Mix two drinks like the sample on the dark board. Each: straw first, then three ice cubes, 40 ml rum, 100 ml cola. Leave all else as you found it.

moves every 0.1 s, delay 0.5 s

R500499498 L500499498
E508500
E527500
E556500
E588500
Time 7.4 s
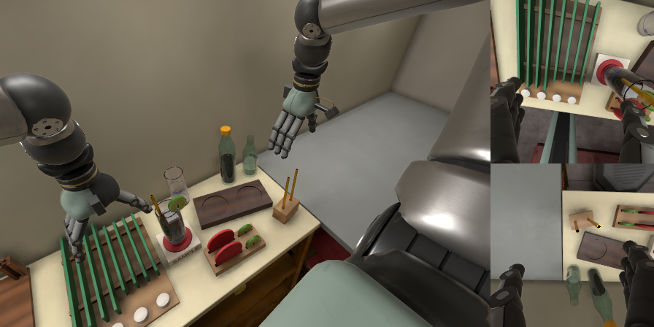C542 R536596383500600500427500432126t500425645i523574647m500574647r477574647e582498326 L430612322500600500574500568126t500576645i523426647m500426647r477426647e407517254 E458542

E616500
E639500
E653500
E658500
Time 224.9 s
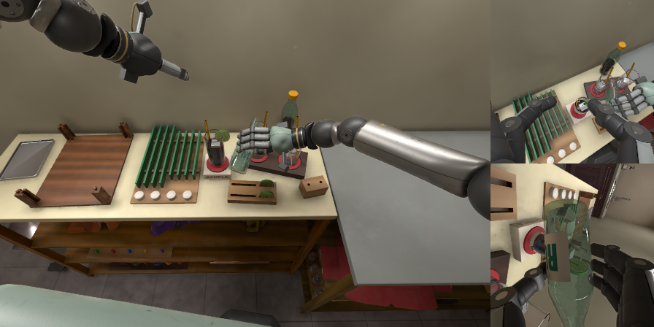C552 R503635372408537512461412473050t500463644i523530646m500530646r477528646e606581298 L458580380535571562587500450041t500530645i523397629m500471646r477397629e375530290 E508552

R501497500489500505500
R501497500489500504500
R501497499489500504500
R500496500489500505500
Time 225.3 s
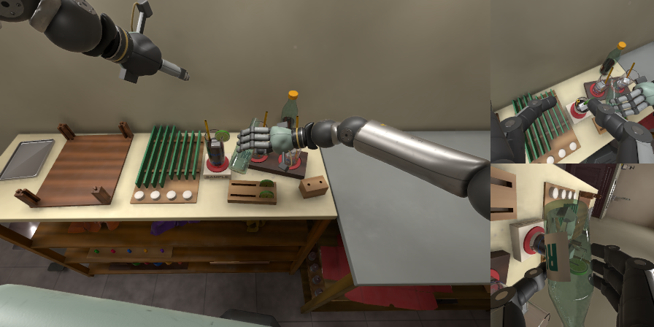C552 R503635372408537512461412473050t500463644i523530646m500530646r477528646e606581298 L458580380535571562587500450041t500530645i523397629m500471646r477397629e375530290 E508552

R501498499489500505500
R501497499489500505500
R501494500490500504500
R501492500491500504500
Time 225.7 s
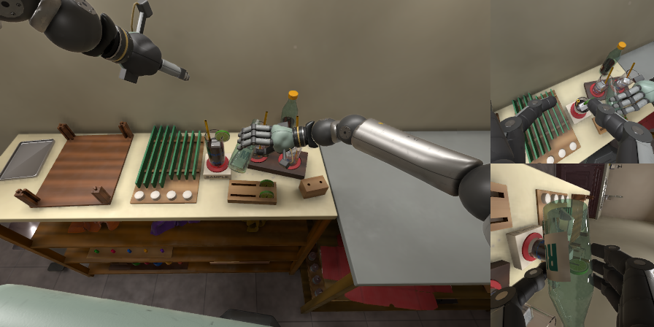C552 R503634372406532506467406488050t500463644i523530646m500530646r477528646e603582299 L458580380535571562587500450041t500530645i523397629m500471646r477397629e375530289 E508552

R501491500492500504500
R502492499492500503500
R502493500494500502500
R501495499496500502500
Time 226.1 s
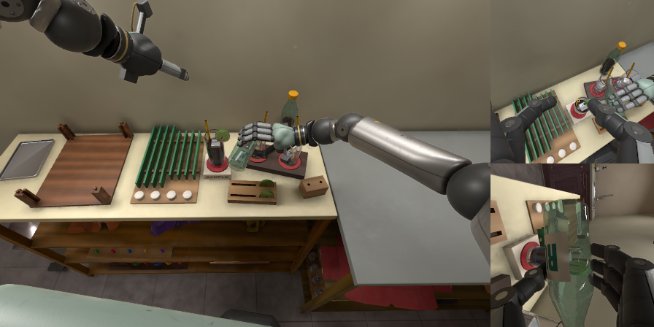C552 R503633372403526501474404504050t500463644i523530646m500530646r477528646e599584300 L458580380535571562587500450041t500530645i523397629m500471646r477397629e375530289 E508552

hold
R501499498
R501503498505500498500
R500507497510500496500
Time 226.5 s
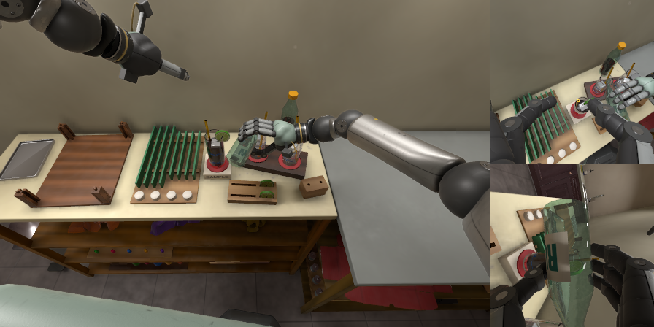C552 R503630373402522498478404516050t500463644i523530646m500530646r477528646e598584301 L458580380535571562587500450041t500530645i523397629m500471646r477397629e375530289 E508552

R500510496514500494500
R501511496516500493500
R501506496516500494500
R500499496514500495500
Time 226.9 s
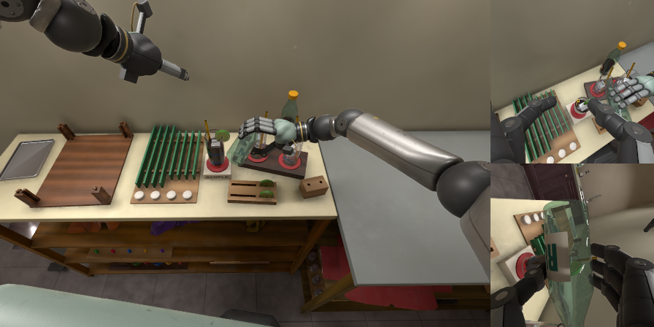C552 R503629373402520498479404518050t500463644i523530646m500530646r477528646e598584301 L458580380535571562587500450041t500530645i523397629m500471646r477397629e375530289 E508552

R500492496511500495500
R500489496508500496500
R501492497505500498500
hold
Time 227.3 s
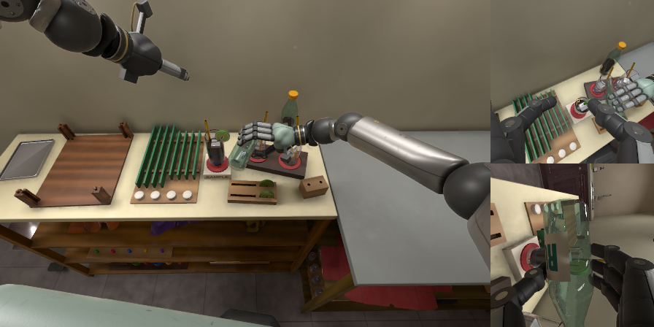C552 R503635372404529503471404497050t500463644i523530646m500530646r477528646e601584299 L458580380535571562587500450041t500530645i523397629m500471646r477397629e375530289 E508552

hold
hold
hold
hold
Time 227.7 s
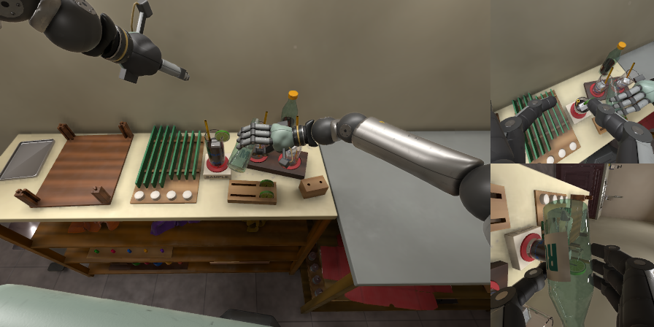C552 R502632372406534508465408483050t500463644i523530646m500530646r477528646e605581298 L458580380535571562587500450041t500530645i523397629m500471646r477397629e375530290 E508552

R508484504501501499500
R516470510503501498500
R523457515506502496500
R526452517507503495500e514467501
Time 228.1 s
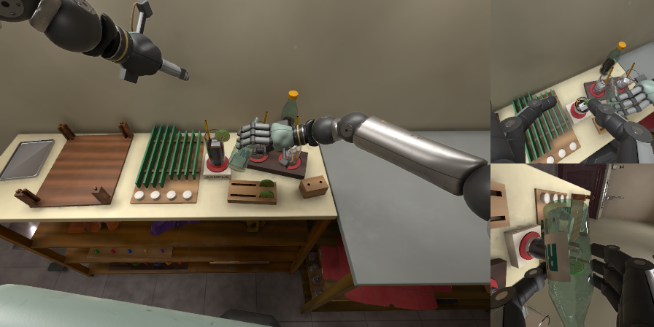C552 R502632371406534508465408482050t500463644i523530646m500530646r477528646e605581298 L458580380535571562587500450041t500530645i523397629m500471646r477397629e375530289 E508552

R531449521509504493500
R534453522511505491500
R538458525514506489500
R541466527516507488500
